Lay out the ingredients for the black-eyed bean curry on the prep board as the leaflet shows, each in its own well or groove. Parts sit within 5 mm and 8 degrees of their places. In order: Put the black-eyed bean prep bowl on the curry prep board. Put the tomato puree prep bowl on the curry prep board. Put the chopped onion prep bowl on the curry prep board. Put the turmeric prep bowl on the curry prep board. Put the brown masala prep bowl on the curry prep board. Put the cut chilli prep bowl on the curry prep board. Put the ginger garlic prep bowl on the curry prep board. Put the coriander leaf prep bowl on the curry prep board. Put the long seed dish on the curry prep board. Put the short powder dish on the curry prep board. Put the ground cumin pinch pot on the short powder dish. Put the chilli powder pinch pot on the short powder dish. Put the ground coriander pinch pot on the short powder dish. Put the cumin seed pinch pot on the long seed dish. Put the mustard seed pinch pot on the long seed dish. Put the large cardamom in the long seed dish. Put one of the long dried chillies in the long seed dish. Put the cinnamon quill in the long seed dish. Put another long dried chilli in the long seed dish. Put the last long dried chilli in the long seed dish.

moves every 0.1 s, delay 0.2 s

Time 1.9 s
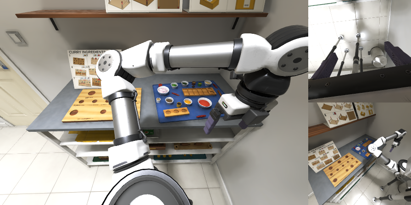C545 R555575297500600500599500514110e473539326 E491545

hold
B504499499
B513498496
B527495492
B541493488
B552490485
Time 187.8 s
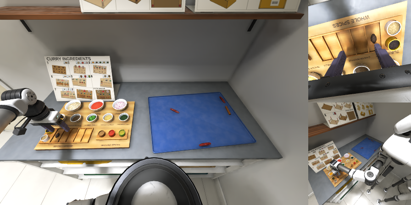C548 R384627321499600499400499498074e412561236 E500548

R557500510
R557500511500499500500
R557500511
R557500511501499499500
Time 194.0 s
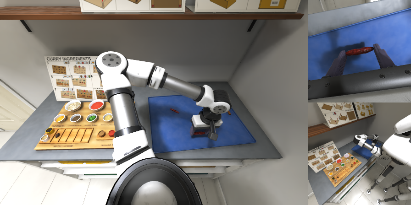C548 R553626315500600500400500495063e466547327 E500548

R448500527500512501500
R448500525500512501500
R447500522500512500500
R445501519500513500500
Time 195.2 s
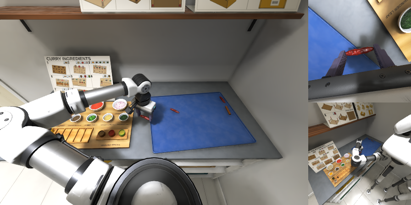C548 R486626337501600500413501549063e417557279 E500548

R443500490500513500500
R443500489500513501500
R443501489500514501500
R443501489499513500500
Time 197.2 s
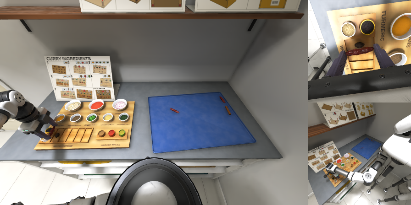C548 R368629319501600500488500599063e411569240 E500548

R487500499500504501500
hold
hold
hold
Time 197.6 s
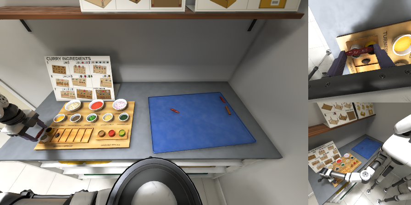C548 R356630318501600500498500600063e410570245 E500548

hold
hold
R500500501
hold
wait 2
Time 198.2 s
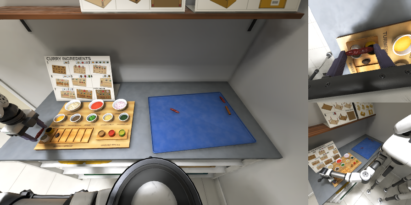C548 R356629318500600500499500600063e410570245 E500548

B500498500
B500492500
B501484500
B501476500
B501469501
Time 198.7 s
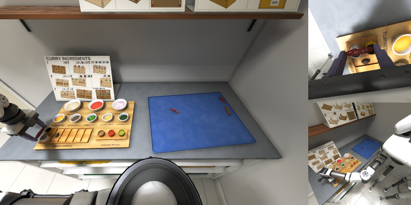C548 R356630318500600500499500600063e411570245 E500548

B501464501
B501461501
B501461500
B501462500
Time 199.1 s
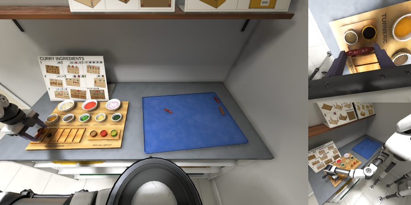C548 R356630318500600500499500600063e410570246 E500548

B501465500
B501471501
B501478501
B501486500
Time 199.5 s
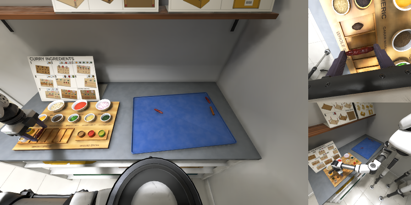C548 R356629318500600500499500600063e410570245 E500548

hold
hold
R499501500
hold
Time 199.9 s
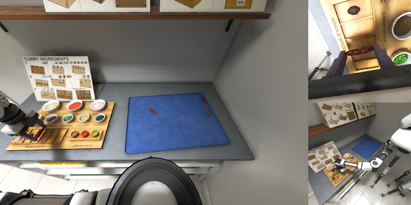C548 R356629318500600500499500600063e410570245 E500548

hold
hold
hold
R500508503
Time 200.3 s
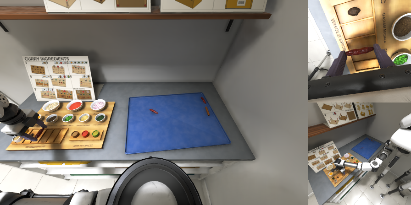C548 R356630318500600500499500600063e410570246 E500548

R500516505
R500520504500501500500
R500517501
R500510499
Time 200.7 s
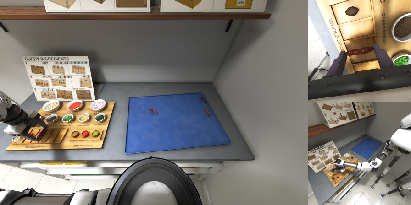C548 R356633319500600500499500600063e410572247 E500548

hold
hold
hold
hold
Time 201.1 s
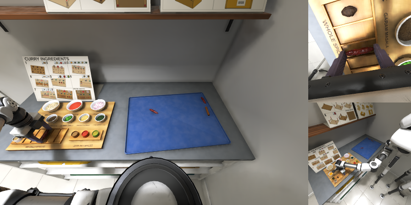C548 R356637319500600500500500600063e410574247 E500548

hold
hold
hold
R499500500500500500511
hold
R500500500
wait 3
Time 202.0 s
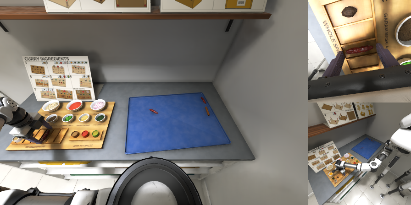C548 R356637319500600500500500600074e410574247 E500548

R502490500500499500460
R506480501500499500460
R519474504500496500460
R533476506500494500500
R546485509500492500500
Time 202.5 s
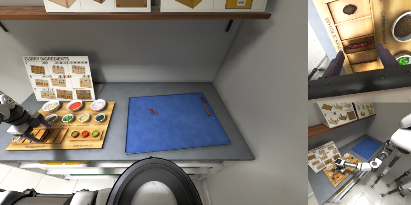C548 R358632320500600500498500600074e410572246 E500548

R552494510500490500467
R555500511500489499500
R556500512500490499500
R556500511500490499500
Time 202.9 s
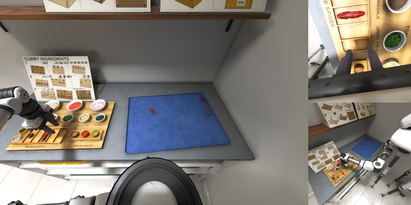C548 R377627323499600500486500599034e411567239 E500548

R557500511500490500500
R557500511500489500500
R556500512500490499500
R556500512500490499500
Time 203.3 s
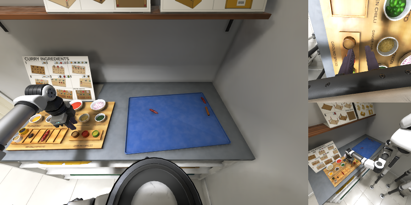C548 R400627327499600500471500596026e411565237 E500548

R556500512500490499500
R556500511500490500500
R556500511501489500500
R556500511501489499500
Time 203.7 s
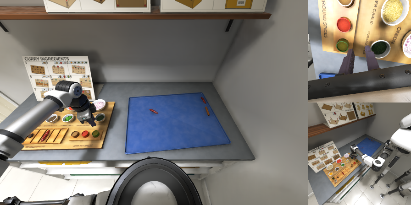C548 R424627331500600500457500590026e411562241 E500548

R556499511500490499500e500499528
R556499511500490500500
R556500511500490500500
R556500511500490499500
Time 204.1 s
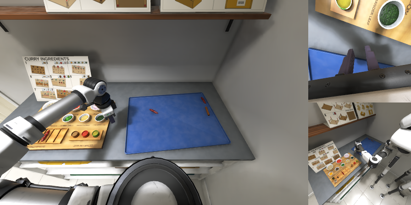C548 R447627335500600500444500583026e411561251 E500548

R556500511500490499500
R556500511500489500500
R556500511500489500500
R557500511500490499500
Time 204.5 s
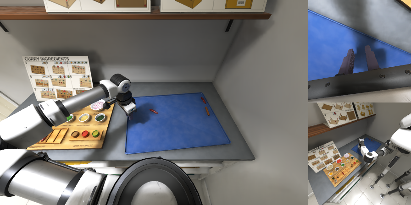C548 R470627340500600500433500574026e414559267 E500548

R556500511501490499500
R556501511501490500500
R556501510500490500500
R557501510500490499500
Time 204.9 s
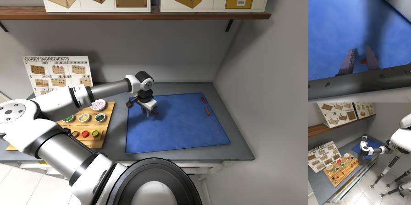C548 R494627344500600500422500563026e421556287 E500548

R556501510500489499500
R556501510500489500500
R556501511500490500500
R556501511501490500500
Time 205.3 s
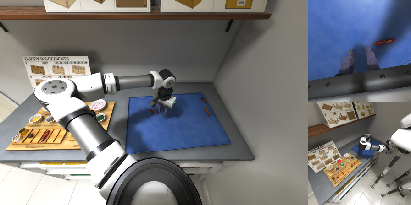C548 R517628348500600499414500550026e434555307 E500548

R556502510501490500500
R556502510501490499500e548506531
R556503510500490499500
R556503510500490500500
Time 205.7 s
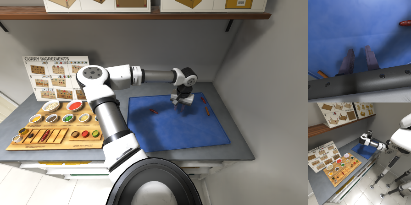C548 R540628352499600500407499537026e453554323 E500548

R556503510500490500500
R555503510501490500500
R554503510501490499500
R553503510501490499500
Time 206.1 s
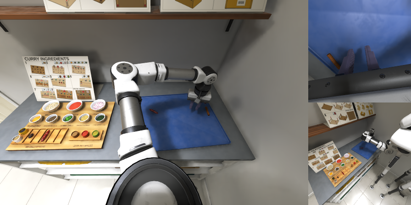C548 R564629356499600499403500523026e475557333 E500548

R549503509500491500500
R538502507500493500500
R525501505501495500500
R512500503
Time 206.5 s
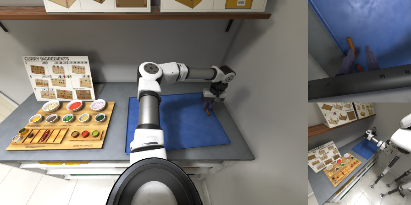C548 R585630360499600499400499510026e496560338 E500548

hold
hold
hold
R500508501500500499500
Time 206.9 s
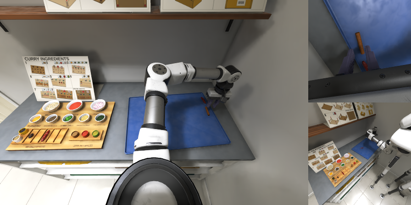C548 R590631361499600500400499506026e503560338 E500548

R500517502
R499524502
R499526501
R500524500500499500500
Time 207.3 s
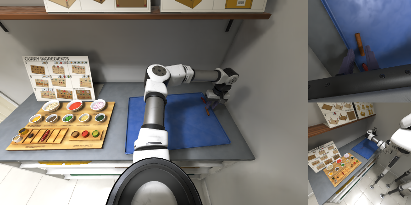C548 R590635361500600500400500506026e503562338 E500548

R500518500
R500510500
R500504500
hold
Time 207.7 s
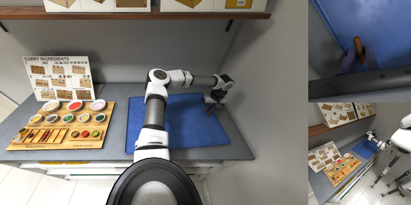C548 R590644361500600500400500505026e504567339 E500548

R500499500500500500483
hold
hold
hold
hold
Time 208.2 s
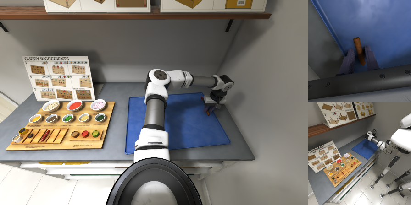C548 R590644361500600500400500505017e504567339 E500548

hold
R500500500500500500497
R500500500500500500497
R500500500500500500497
R500500500500500500497
R500500500500500500497
R500500500500500500505
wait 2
R500490500
R499478500
R494464499
R486458498
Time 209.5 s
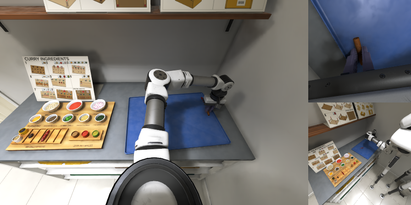C548 R590643361500600500400500505012e504567339 E500548

R470466495
R454480492
R445492491
R443498490
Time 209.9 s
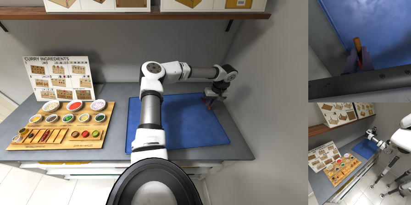C548 R583628360500600500400500506012e496558337 E500548

R442500490e445498485
R442500490500499500500e445498481
R442501490
R442501489
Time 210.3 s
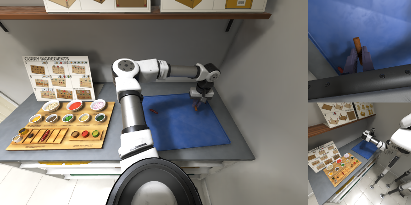C548 R560626356500600500400500505012e473554332 E500548

R443500490
R443500490
R442500490499499500500
R442500490
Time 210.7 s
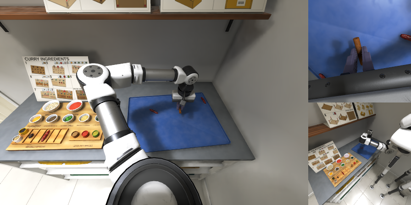C548 R536626352501600501400501505012e452553321 E500548

R442500490
R442500489
R442500489e467503454
R443500490500499501500e470504453
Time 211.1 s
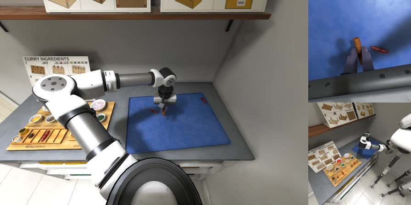C548 R512626348501600500400501504012e433552305 E500548

R443500490
R442500490
R442500489
R442500489
